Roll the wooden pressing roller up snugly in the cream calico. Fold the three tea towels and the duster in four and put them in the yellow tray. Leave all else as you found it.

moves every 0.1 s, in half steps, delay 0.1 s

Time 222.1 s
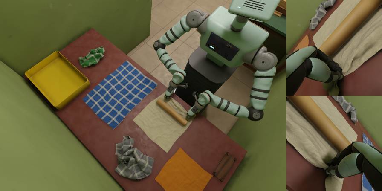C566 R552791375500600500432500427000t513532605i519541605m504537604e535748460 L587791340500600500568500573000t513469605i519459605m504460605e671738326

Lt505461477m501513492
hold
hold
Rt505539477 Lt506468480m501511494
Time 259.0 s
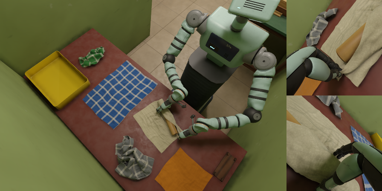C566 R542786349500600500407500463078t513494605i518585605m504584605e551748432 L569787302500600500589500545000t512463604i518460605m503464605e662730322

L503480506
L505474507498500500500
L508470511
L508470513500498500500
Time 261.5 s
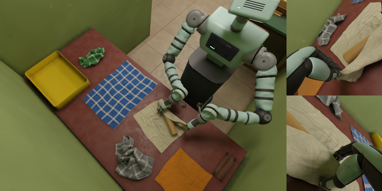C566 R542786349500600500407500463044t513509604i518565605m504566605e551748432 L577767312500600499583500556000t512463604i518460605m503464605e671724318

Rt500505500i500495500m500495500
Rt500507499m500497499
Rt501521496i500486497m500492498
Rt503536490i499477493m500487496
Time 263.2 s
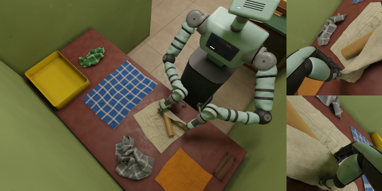C566 R542786349500600500407499463042t514508605i517562606m503562606e551748432 L577767312500600499583500556000t512463604i518460605m503464605e671724318

Rt500520498i500488498m500492498
Rt500525496i500485496m500490497
Rt501527495i500483496m501489497
Rt501531493i500481495m501488497
Rt501535491i499479494m501487496
Rt502539489i499477492m500486495
Rt502542487i499475491m500484495
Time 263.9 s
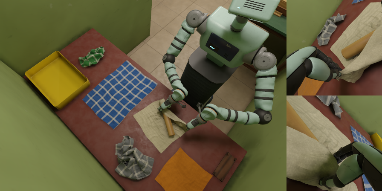C566 R542786349500600500407499463041t514508605i518561606m503562606e551748432 L577767312500600499583500556000t512463604i518460605m503464605e671724318

Rt503544485i499473490
Rt502542486i499475491m501485495
Rt502538489i501477493m501486496
Rt501532492i503481495m501488497
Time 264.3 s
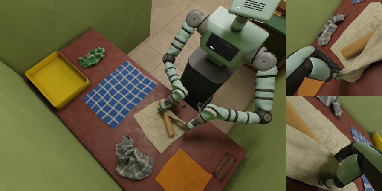C566 R543786349500600500407500463040t514509605i514561605m502561606e551748432 L577767312500600499583500556000t512463604i518460605m503464605e671724318

Rt500525496i502485497m501490498
Rt499521497i500489498m501492498
Rt499517498i500491498m500493498 L500496502
Rt499516498
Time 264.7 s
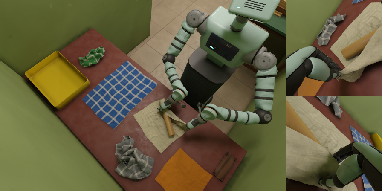C566 R542786349500600500407500463041t515508605i517561606m503561606e551748432 L577767312500600499583500556000t512463604i518460605m503464605e671724318

Rt499519498i500490498
Rt500528495i500484496m501490497
R500496502498500498500t501540489i500477493m501486496 L501496506500498502500
R501492504495500497500t502546484i500473490m501484494 L504496511502498502500
R501488504493500497500i499473490 L509496515502498500500
R503486504493500497500t502544485i497474490m500484495 L511494516500496500500
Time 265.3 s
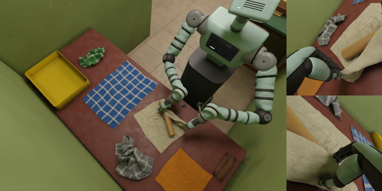C566 R542786349501600498407500463039t514508605i521559606m504561605e551749433 L578767314500600500582500557000t512463604i518460605m503464605e672725318

R503488504496498499500t503541488i496478492m500486496 L511494516500496500500e504496497
R503492504498496500500t503534492i501482495m500488497e489494504 L513496514500496500500
R503496506500492500500t501525495i502487497m501491498 L513496514500496500500
R505504505502490500500t500515497i501492498m500493498 L511498514502496500500
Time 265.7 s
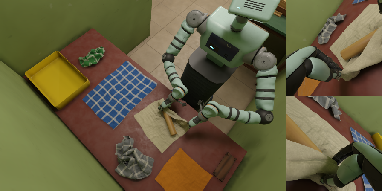C566 R543783349502600495408500462030t514515605i516556605m503558605e549749434 L580766316499600500581500559000t512463604i518460605m503464605e673724318

R505510505502488498500t499506499i501495499m500496499 L508500513502496500500
R505510505500486498500 L508498509
R507510505500486500500t498504500i501496500 L510496508500498500500
R509510505502486500500t498503500m500497500 L510496510
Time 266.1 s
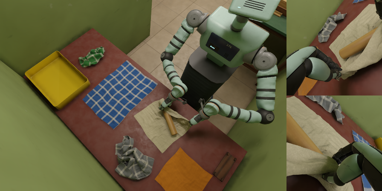C566 R544782349503600495411500454025t515519604i517556605m503557605e547748436 L582766319499600501579500561000t512463604i518460605m503464605e675725319

R509508507502486500500t498503500i500497500 L508496509500498500500
R507510507502486498500t498502500 L507496507
R507510505502486498500 L507496507500498498500
R507508505502488498500t498502500m501498500 L505498507
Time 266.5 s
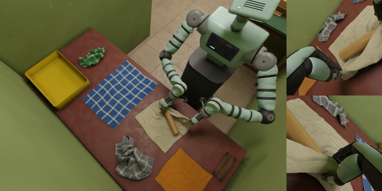C566 R545782350503600495416499445026t515518604i518557606m503557605e545748438 L584766320499600501578500562000t512463604i518460605m503464605e676725319

R507508507502488500500 L505496505
R509510507502486500500i500497499 L507496505
R509510507502486498500 L507496505
R509510507502486498500 L507496503
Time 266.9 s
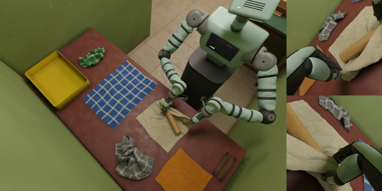C566 R546783350503600496422499437028t515517605i518557606m504557606e543747439 L586766321500600500578500563000t512463604i518460605m503464605e677725319

R507512505502488500500t498502500 L504496501
R505512505502490500500i500497500 L504496499
L502496500
hold
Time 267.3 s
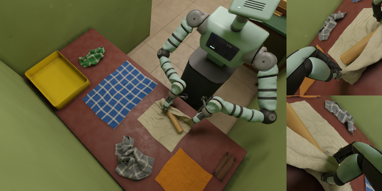C566 R547783351503600496428499431029t514516605i518558605m504557606e541746441 L587766322500600500578500563000t512463604i518460605m503464605e678724319

hold
hold
R500498502500500500500m500497499
hold
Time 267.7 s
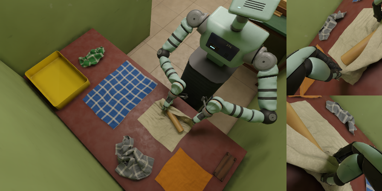C566 R547783351503600496428500431031t514515605i518558606m504557606e541746441 L587766321500600501578500563000t512463604i518460605m503464605e678724318

hold
hold
R500496502
hold
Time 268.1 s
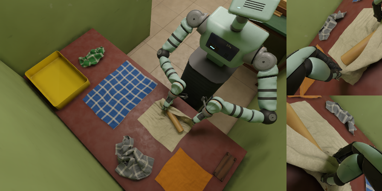C566 R547783351503600496428500431030t514515605i518557606m504556605e541746441 L587766321500600501578500563000t512463604i518460605m503464605e678724318

Rt499504499
hold
hold
Rt499502500i500500499m500502501
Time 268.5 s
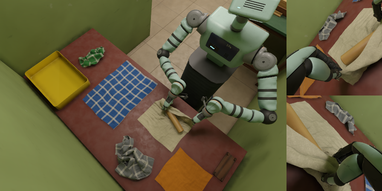C566 R547782351503600496428500431028t513516605i518557606m504555605e541746441 L587766321500600501578500563000t512463604i518460605m503464605e678724318

Rt499495500i500509500m500510501
Rt499487500i500518500m500518500
Rt500485500i500520500m500518500
Rm500514499
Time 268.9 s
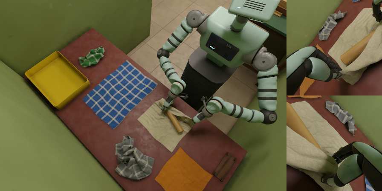C566 R547782351503600496428500431041t513511605i518565606m504564606e541746441 L587766321500600501578500563000t512463604i518460605m503464605e678724318

hold
hold
hold
hold
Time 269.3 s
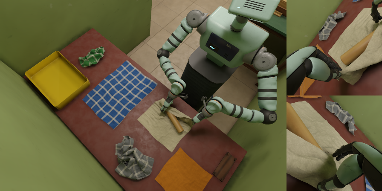C566 R547782351503600496428500431066t513500605i518579605m504578605e541746441 L587766321500600501578500563000t512463604i518460605m503464605e678724318

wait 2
R503494504502500502500
R505486505505500503500
R503472504505500503500
R500464498504504501500
R499464494502506502500
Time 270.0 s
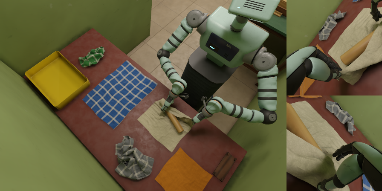C566 R548779351502600499428500431066t513500605i518579605m504578605e542746438 L587766321500600501578500563000t512463604i518460605m503464605e678724319

R501464492502508502500
R500464490502512502500
R500468488500512502500
R498474490500510500500
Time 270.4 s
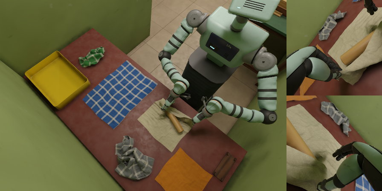C566 R547772349501600501424501436066t513500605i518579605m504578605e544745434 L587766321500600501578500563000t512463604i518460605m503464605e678724318

R499482494500508500500
hold
R500496502
hold
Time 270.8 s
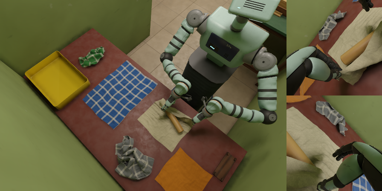C566 R547769347501600501420501440066t513500605i518579605m504578605e546744431 L587766321500600501578500563000t512463604i518460605m503464605e678724318

hold
L506500509500498500500
L513502514500496500500
L515504518500496500500
L518506521500496500500
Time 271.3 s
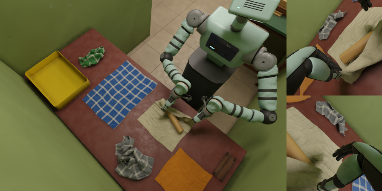C566 R547769347501600501420501440066t513500605i518579605m504578605e546744431 L588766323500600501577500564000t512463604i518460605m503464605e679725319

L520508523498496500500
L518510523500496500500
L518512521500494500500
L518510521
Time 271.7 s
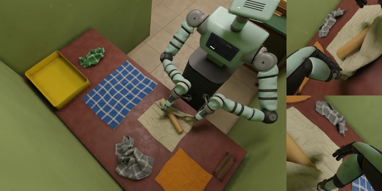C566 R547769347501600501420501440066t513500605i518579605m504578605e546744431 L593769328500600500575500566000t512463604i518460605m503464605e682728321

L520510521500496500500
L518512521500496500500
L518514521500496500500
L518514519500496500500
